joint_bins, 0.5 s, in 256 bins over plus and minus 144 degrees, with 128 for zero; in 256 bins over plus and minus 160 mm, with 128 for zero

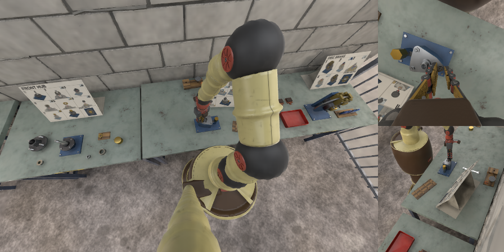R joints -9 7 36 118 -1 18 166, 408 56 100, -1 -1 -100, -41 91 -1, 20. Torso joints 321. Base. Camera 33 186 937, 37 -5 -93, -12 -99 0

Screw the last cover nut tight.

128 128 128 128 128 127 75 38 128 128 128 128
